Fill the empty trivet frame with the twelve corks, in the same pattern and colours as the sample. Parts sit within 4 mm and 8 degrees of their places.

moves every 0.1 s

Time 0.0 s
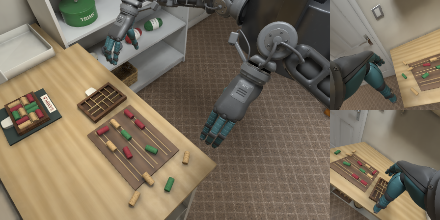C555 R462645415502599489436493423096t515488623i521606624m504606625r487607622e503644513 L529623326488599504558503581096t515512623i521394624m504394625r487393622e619605293

hold
Rm500498500
Ri498500500m500481499r500489501
Ri496500500m500456485r500458494
Ri495500500m502445462r502437467
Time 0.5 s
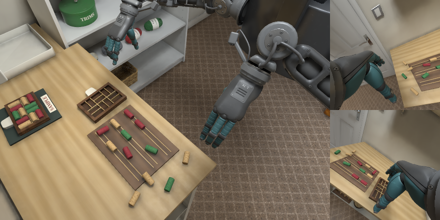C555 R462645415502599489436493423085t515488623i518605624m504571617r487576620e503644513 L529623326488599504558503581096t515512623i521394624m504394625r487393622e619605293

Rm502460457r503451448
Ri498500500m502484470r502479458
Rm501496488r501497480
Rm500499494r500499493
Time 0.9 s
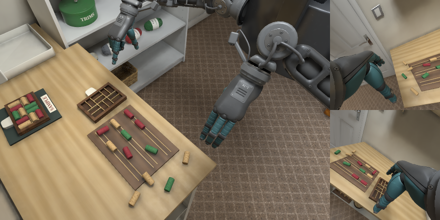C555 R462645415502599489436492423072t515488623i515605624m506544579r490540570e503644513 L529623326488599504558503581096t515512623i521394624m504394625r487393622e619605293

Rm500500495r500500495
B500502506
B500508520
B500516538
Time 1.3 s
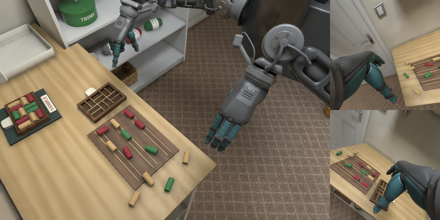C555 R463645408502599489439493421072t515488623i515605624m506544574r490540566e502644509 L534623323488599504555503583096t515512623i521394624m504394625r487393622e623605292

B501523553
B502526561
B502525560
B503521551
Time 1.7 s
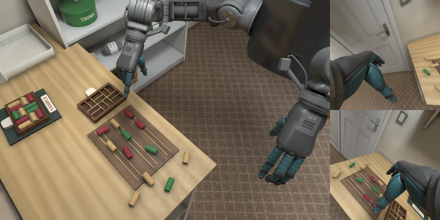C555 R475645375504599490453493412072t515488623i515606624m506544574r490540566e496644483 L559623302488599502540504592096t515512623i521394624m504394625r487393622e651605289

B503514535
B502507516
hold
hold
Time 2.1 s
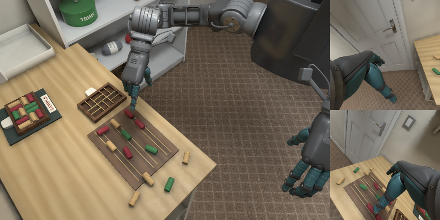C555 R479645367504599490457493410072t515488623i515606624m506544574r490540566e494644471 L566623298487599501536503593096t515512623i521394624m504394625r487393622e662606288

hold
hold
hold
hold
hold
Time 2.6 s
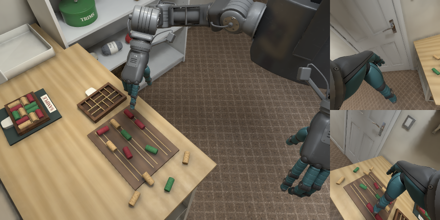C555 R479645367504599490457492410072t515488623i515606624m506544574r490540566e494644472 L566623298488599501536503593096t515512623i521394624m504394625r487393622e661605288

R500497500e500497500 L500497500e500497500
R500490500e500490500 L500491500e500491500
R500483500e500483500 L500483500e500483500
R500477500e499478500 L500477500e500478500
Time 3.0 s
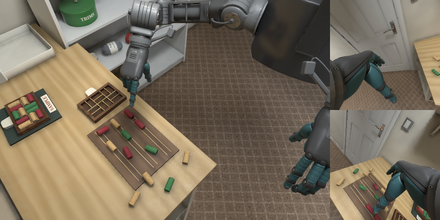C555 R479640367504599490457492410072t515488623i515606624m506544574r490540566e494640472 L566618298488599501536503593096t515512623i521394624m504394625r487393622e661602288

R500474500e498475499 L500474500e499477501
R499476500e499477499 L500476500e499479500
R499479500e500479500 L500479500e500479500
R500481500e500480500 L500480500e500479500
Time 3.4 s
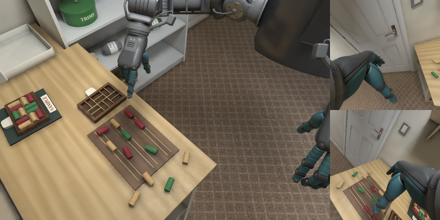C555 R478630367504599490457492410072t515488623i515606624m506544574r490540566e493631472 L566608298488599501536503593096t515512623i521394624m504394625r487393622e661592288

R501482500e500481500 L500481500e500481500
R500481500e500481500 L500481500e500481500
R500481500e500481500 L500481500e500481500
R500481500e500481500 L500481500e500481500
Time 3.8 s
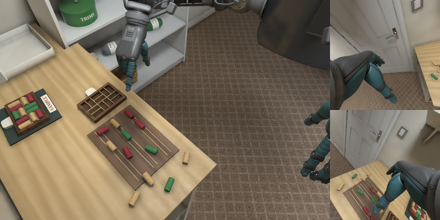C555 R479622367504599490457492410072t515488623i515606624m506544574r490540566e493622472 L566599298488599501536503593096t515512623i521394624m504394625r487393622e661584289

R500482500e500481500 L500482500e500481500
R500481500e500481500 L500482500e500481500
R500482500e501482500 L500482500e500482500
R500486500e502485500 L500485500e501483499
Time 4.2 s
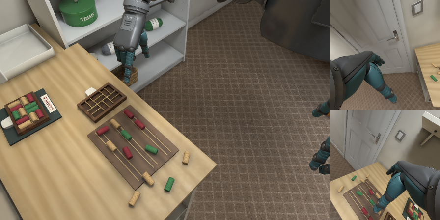C555 R479614367504599490457492410072t515488623i515606624m506544574r490540566e493614472 L566592298487599501536503593096t515512623i521394624m504394625r487393622e661576288

R500493500e502491501 L500492500e501489499
hold
hold
hold
hold
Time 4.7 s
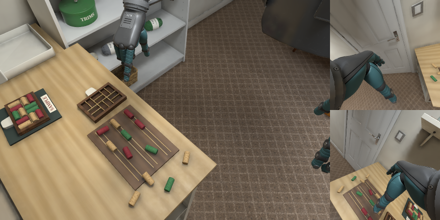C555 R479613367504599490457492410072t515488623i515606624m506544574r490540566e494612472 L566591298488599501536503593096t515512623i521394624m504394625r487393622e662573288

R500506494499500498500t500502501i500498501
R501515487499500496500t500512501i500489501
R501526479498499493500i500488501
R501533473497499491500t500511501i500494500
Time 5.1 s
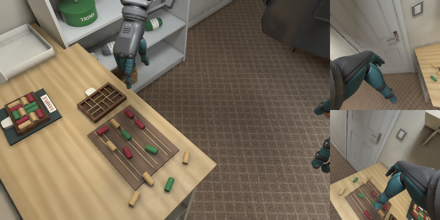C555 R479619362510599488457493410058t515497625i515595625m506544574r490540566e493611471 L566591298488599501536503593096t515512623i521394624m504394625r487393622e662573288

R502537469497499490500t500501500i500499500
R502539468496500490500t500507500i500487501m500500499r500500499
R502540468496500490500t500501499i500497500m500499500r500501500e495511481
R503541467496499490500t500500499m500500501r500501500e500532474
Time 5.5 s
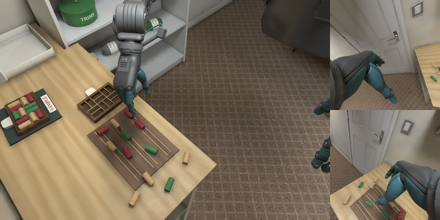C555 R480635349525596484457496410046t515504625i515586626m506544574r490540566e490610466 L566591298488599501536503593096t515512623i521394624m504394625r487393622e661573288

R504540466496499491500t500498499m500500501r500500501
R505541467497499491500
R505541468497499491500
R505541469497500490500
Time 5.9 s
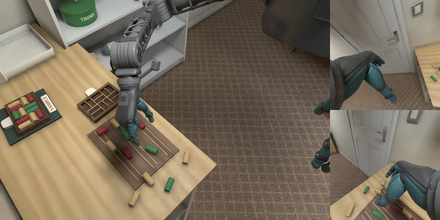C555 R482652334538590480458497409051t515502624i515591625m506544575r490540567e493626453 L566591298488599501536503593096t515512623i521394624m504394625r487393622e661573288

R506542470497500490500
R507542470497500491500
R508543471497499491500
R510542473497499491500
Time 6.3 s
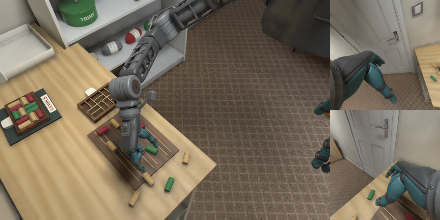C555 R485669321551583476459499409050t515502624i515591625m506544575r490540567e498638440 L566591298488599501536503593096t515512623i521394624m504394625r487393622e661573288

R513541478497500493500
R515537482498500495500
R513529489499500497500
R510519493
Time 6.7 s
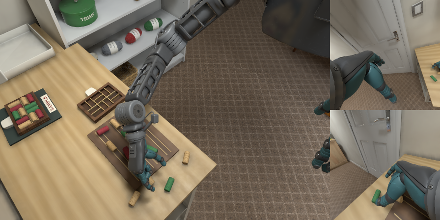C555 R491685313558577474459500409050t515502624i515591625m506544575r490540567e504645432 L566591298488599501536503593096t515512623i521394624m504394625r487393622e662573288

R506510498
hold
hold
hold
hold
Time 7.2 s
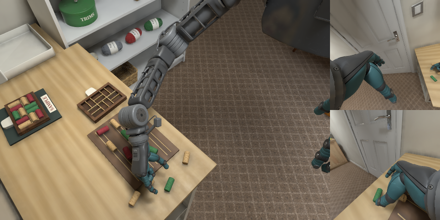C555 R492687313558577474459500409050t515502624i515591625m506544575r490540567e506646432 L566591298488599501536503593096t515512623i521394624m504394625r487393622e662573288

R503506500t500505500i500494500
R507514500500501500500
R511520500t500505500i500494500
R513522500t500505500i500494500
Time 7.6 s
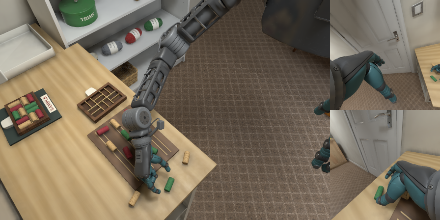C555 R494691313558577473458500409044t515506624i515586625m506544575r490540567e507648432 L566591298488599501536503593096t515512623i521394624m504394625r487393622e662573288

R512520499i500494500
R510516498t500504500i500495500
R506510498t500504500i500495500
R504506498t500504500i500495500
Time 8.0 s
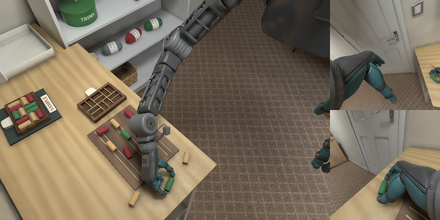C555 R499699312558577473458500409036t515511624i515579625m506544575r490540567e510650431 L566591298488599501536503593096t515512623i521394624m504394625r487393622e662573288

Rt500504500i500495500
Rt500504500i500496500
Rt500504500i500496500
Rt500501500i500499500r500500499
Rt500505499i500495499m500500499r500500498
Rt501509499i501491499m500500497r500500497
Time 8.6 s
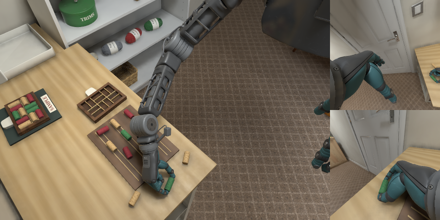C555 R499700312558577473458500409029t515515624i515574625m506544574r490540566e511651431 L566591298488599501536503593096t515512623i521394624m504394625r487393622e662573288

Rt501510499r500500497
R499499500t501511499i501489498m500500497r500500497
R498491502m500500497r500500497
R495482506m500500497r500500497
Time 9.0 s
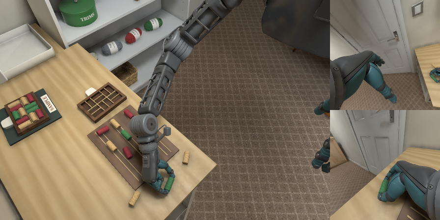C555 R499698312558577473458500409027t515516624i515573625m506544570r490540562e510650431 L566591298488599501536503593096t515512623i521394624m504394625r487393622e662573288

R485479518500502501500m500500497r500500497
R476481529500503501500
R470485538500504500500m500500497r500501497
R468489540500504500500
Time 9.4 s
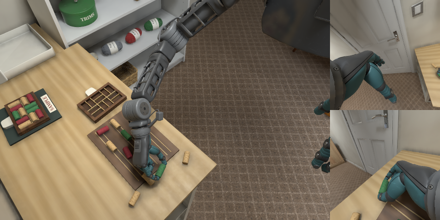C555 R490690323556578471455499411027t515516624i515573625m506544567r490541558e506646442 L566591298487599501536503593096t515512623i521394624m504394625r487393622e662573288

R467492541501503501500m500500497
R466494542501503501500m500500497r500501499
R466495542501504501500
R467496542501504500500t500511498m500501499r500501499
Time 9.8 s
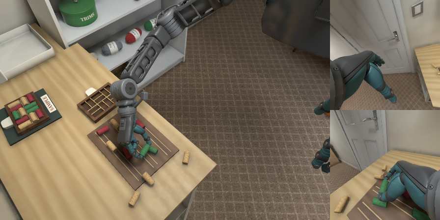C555 R476687341553579469450500413027t515516624i515573625m506544563r490542556e504640456 L566591298487599501536503593096t515512623i521394624m504394625r487393622e662573288

R467496542500503500500
R466497542500503501500e498485523
R466497542501504501500
R466498541501504501500
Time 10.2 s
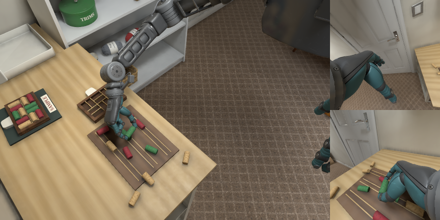C555 R462686359551580467445499416028t515516624i515573625m506545563r490543556e503634466 L566591298487599501536503593096t515512623i521394624m504394625r487393622e662573288

R467498541501503500500
R467499542501503500500
R466499542501504501500
R466499542501504501500
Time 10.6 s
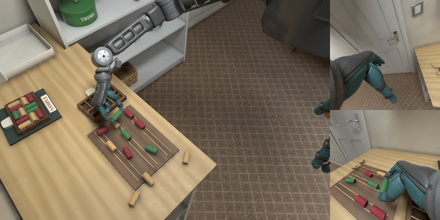C555 R448685376548580465441500419028t515516624i515573625m506545563r490543556e504631471 L566591298487599501536503593096t515512623i521394624m504394625r487393622e662573288

R467500542501504501500
R467500541501504501500
R467502541501504500500e495493500
R467502541501504500500
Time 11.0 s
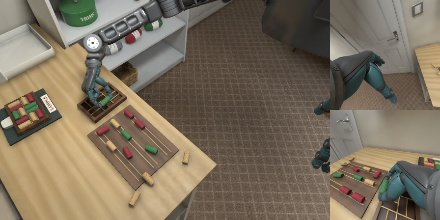C555 R434685394545581463436500423028t515516624i515573625m506545563r490543556e503629473 L566591298488599501536503593096t515512623i521394624m504394625r487393622e662573288

R468504540501505501500
R472507535501505501500 L500500500
R481512524501503501500
R489513513
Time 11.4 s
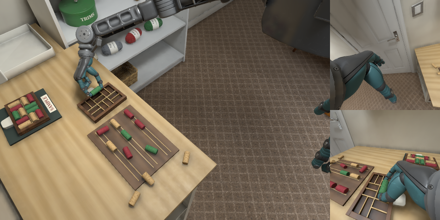C555 R423687408542582460432500427028t515516624i515573625m506545563r490543556e501628469 L566591298487599501536503593096t515512623i521394624m504394625r487393622e662573288

R496510505
hold
hold
hold
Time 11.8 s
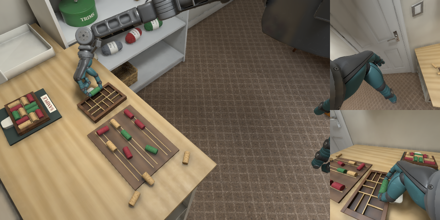C555 R421690410542582461432500427028t515516624i515573625m506545563r490543556e500629467 L566591298488599501536503593096t515512623i521394624m504394625r487393622e662573288

R500503499501502500500
R499507498
R500510498
R499511499500501500500
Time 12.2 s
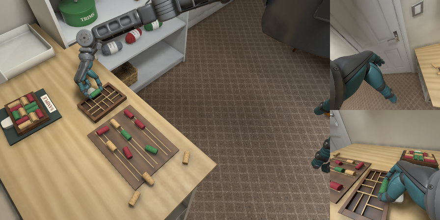C555 R421693409541582461430500428028t515516624i515573625m506545563r490543556e500630466 L566591298488599501536503593096t515512623i521394624m504394625r487393622e662573288

R500510500
R500507500
R500503500
hold
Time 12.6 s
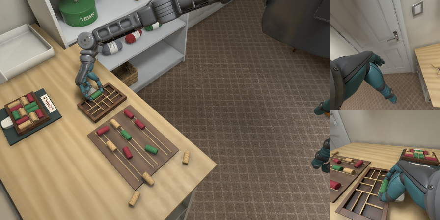C555 R421696409541582460430500429028t515516624i515573625m506545563r490543556e500631464 L566591298488599501536503593096t515512623i521394624m504394625r487393622e662573288

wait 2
Rt501508500i501492499
Rt500503500i500497500
Rt500499500i500501500
Rt500497500i500503500
Rt500495500i500505500
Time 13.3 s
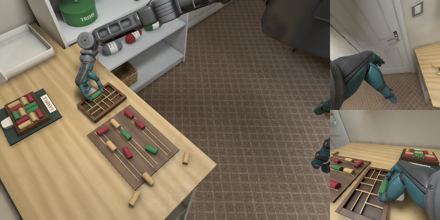C555 R421696409541582460430500429031t515514624i515575625m506545563r490543556e500631464 L566591298488599501536503593096t515512623i521394624m504394625r487393622e662573288

Rt500489500i500514500m500499505r500499504
Rt500493500i500511500m500498507r500499505
Rm500499507r500499505
R500498499m500500506r500499505
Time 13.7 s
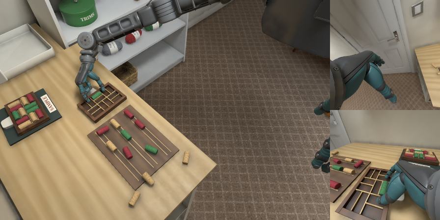C555 R421696409541582460430500429044t515506624i515587626m506543570r490541561e500631464 L566591298488599501536503593096t515512623i521394624m504394625r487393622e662573288

R501490498500501499500r500499505
R503482495500504499500
R507482490500509500500m500500501e511492529
R512487484499515500500r500500501
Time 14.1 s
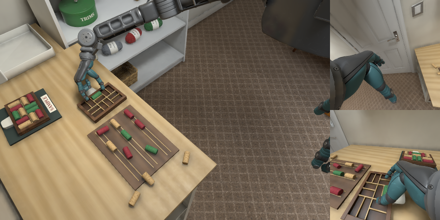C555 R422691408540582459427501432045t515506624i515587626m506543573r490540565e502629471 L566591298487599501536503593096t515512623i521394624m504394625r487393622e662573288

R515491479498518499500
R516493478498520499500
R515495477498520499500
R515496478498519499500
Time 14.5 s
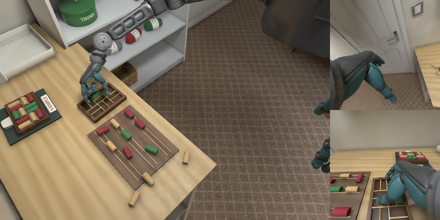C555 R427687399528581449412501453044t515506624i515587626m506543574r490540566e508625483 L566591298488599501536503593096t515512623i521394624m504394625r487393622e662573288

R514497479498517500500
R513498481498514500500
R513499482497513499500
R513499481498514499500
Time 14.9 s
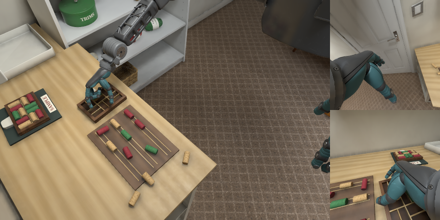C555 R433686390516580442403501474044t515506624i515587626m506543574r490540566e507618486 L566591298488599501536503593096t515512623i521394624m504394625r487393622e662573288

R513499480498515499500
R513499478498517500500
R514499476498518500500
R516500474499519501500
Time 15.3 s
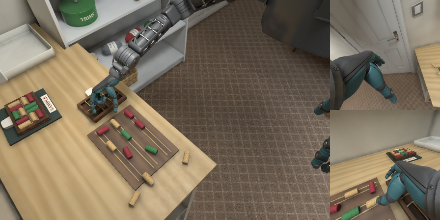C555 R438686380501578437400502500044t515506624i515587626m506543574r490540566e520640480 L566591298488599501536503593096t515512623i521394624m504394625r487393622e661573288

R516500474499520501500e530545465
R516500474498520501500
R515500475498519501500
R515501475499519501500
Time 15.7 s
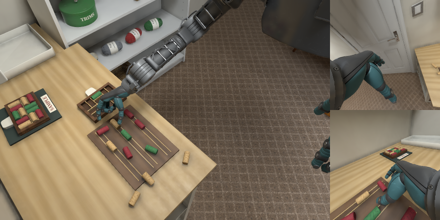C555 R444686370484576437403501526044t515506624i515587626m506543574r490540566e532657464 L566591298488599501536503593096t515512623i521394624m504394625r487393622e661573288

R514501475499520501500e522523456
R513502476499520501500
R512503477499519501500
R511504478499518501500
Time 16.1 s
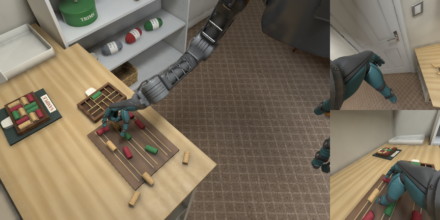C555 R449687359464575444417501555044t515506624i515587626m506543574r490540566e541665445 L566591298488599501536503593096t515512623i521394624m504394625r487393622e661573288

R509505480499518502500e509505462
R505507483499515502500e497500473
R501509487499510501500e487497485
R497508492500505500500e487497493
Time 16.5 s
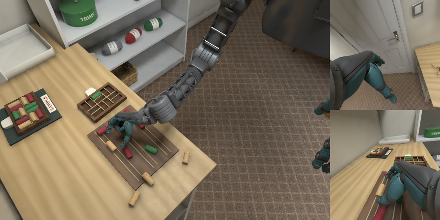C555 R451689353452573451429501571044t515506624i515587626m506543574r490540566e541666433 L566591298488599501536503593096t515512623i521394624m504394625r487393622e662573288

R498504497500502500500e493498497
hold
hold
hold
